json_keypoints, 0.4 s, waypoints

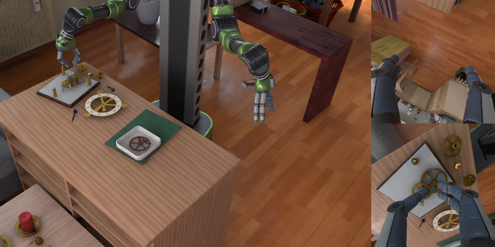R 484 -300 913, -6 5 -100, -82 57 8, 16, tips 0 -17 145, 12 16 147, -12 16 147. L 532 685 1057, 33 34 -88, -94 6 -33, 126, tips 0 75 145, 12 -74 147, -12 -74 147. Base. Camera 1761 930 2073, -67 -32 -67, -46 89 4
{"right": {"points": [490.8, -306.1, 1033.1, 498.8, -309.7, 912.1, 469.3, -289.3, 914.9], "thumb": [0.0, -17.1, 145.3], "index": [11.5, 16.1, 146.6], "middle": [-11.5, 15.8, 146.5]}, "left": {"points": [491.7, 644.1, 1162.0, 463.0, 689.9, 1032.4, 600.5, 680.7, 1081.0], "thumb": [0.0, 75.2, 145.4], "index": [11.5, -74.1, 146.5], "middle": [-11.5, -74.1, 146.5]}, "base": [0.0, 0.0, 0.000]}

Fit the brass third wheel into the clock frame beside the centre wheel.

{"right": {"points": [385.4, -329.6, 993.9, 391.9, -339.1, 873.1, 369.2, -311.1, 875.1], "thumb": [0.0, -17.1, 145.2], "index": [11.5, 16.3, 146.6], "middle": [-11.5, 15.2, 146.4]}, "left": {"points": [491.4, 644.1, 1162.3, 462.7, 689.8, 1032.6, 600.2, 680.7, 1081.2]}, "base": [0.0, -0.1, 0.000]}
